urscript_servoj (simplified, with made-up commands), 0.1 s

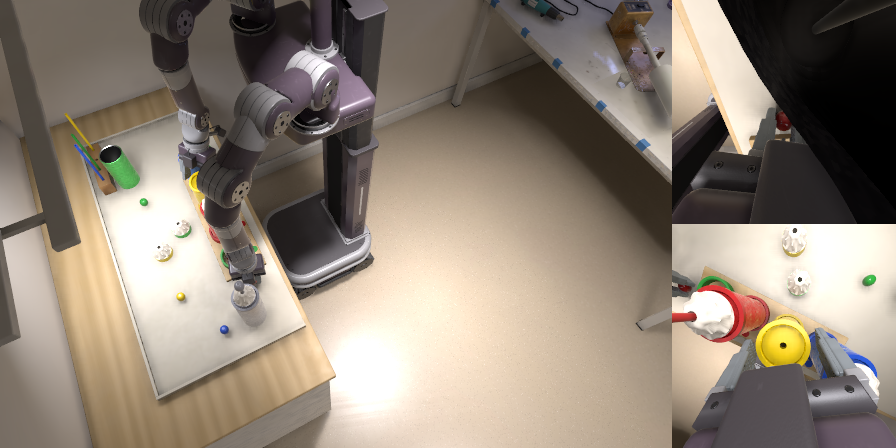R joints -37 50 28 103 0 -19 0, 373 44 981, 25 19 -95, 59 -81 0, 85. L joints 26 76 32 73 60 0 -12, 354 335 825, -1 -1 -100, 96 -27 -1, 24. Torso joints 939. Base. Camera 362 883 2101, -22 -42 -88, -89 46 0
right: servoj([-0.6394, 0.8722, 0.4814, 1.7963, 0.0044, -0.3323, 0.0036])
right: rq_move(24)
left: servoj([0.4616, 1.3240, 0.5539, 1.2700, 1.0471, 0.0026, -0.2105])
left: rq_move(190)
set_torso([0.939])
set_base([0.000, 0.000, 0.0000])

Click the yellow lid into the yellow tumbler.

right: servoj([-0.6389, 0.8819, 0.4830, 1.7891, 0.0066, -0.3353, 0.0011])
left: servoj([0.4617, 1.3291, 0.5444, 1.2754, 1.0469, 0.0027, -0.2104])
left: rq_move(203)
